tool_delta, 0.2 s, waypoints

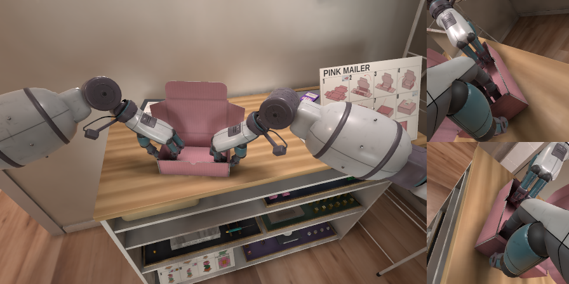R 46 483 460, 2 98 20, -99 0 10, 3, tips 22 45 153, 29 68 154, 7 70 154. L -159 466 480, 2 98 21, -100 0 9, 29, tips 22 -36 152, 30 -86 154, 6 -85 154. Base. Head 0 41. Camera 512, 0 65 76, 100 0 0

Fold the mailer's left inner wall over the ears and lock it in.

R500500501500500500497t503529488i500481492m500489494 L500501502500500500497t500500500i500502500m500501500
